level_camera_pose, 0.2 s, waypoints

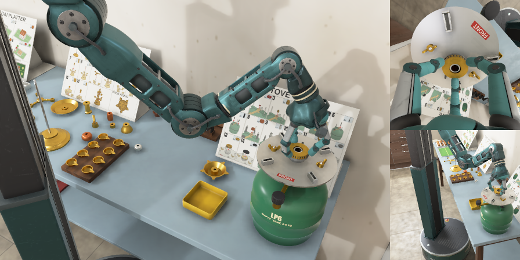R 272 633 756, -1 100 1, -91 -1 40, 50, tips 0 -33 152, 29 17 152, -29 17 153. Base. Camera 928, 0 61 80, 100 0 0
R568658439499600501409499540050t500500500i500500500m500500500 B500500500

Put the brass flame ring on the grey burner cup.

R568658439499600501409499540053t500498500i502501500m498501500
